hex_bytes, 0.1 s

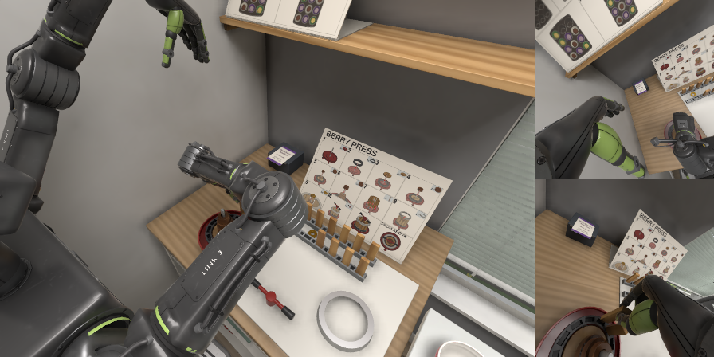R -96 603 549, 2 100 -2, 90 -1 43, 0, tips 15 36 124, 16 56 125, 7 45 63, -10 42 56, -22 41 51. L -187 211 616, -10 97 -20, -49 -23 -84, 96, tips 15 12 123, 21 -106 124, 4 -106 125, -13 -107 122, -28 -104 102. Base. Camera 1651, -2 69 72, 100 2 0

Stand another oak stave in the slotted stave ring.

7FE7F8814800800800FF0800800800800800800800800800800800800800800800800800800800800800000800800800800800800800800800800800800800800800800800800
